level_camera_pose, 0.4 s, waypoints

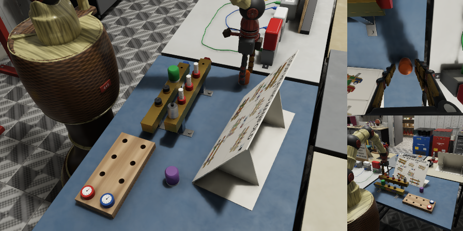R 214 809 959, 0 100 1, 38 -1 92, 60. Base. Camera 859, -6 73 68, 100 8 0
R554702490500600501538499592060 B500500500

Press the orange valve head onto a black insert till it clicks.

R554702490500600501539500592020
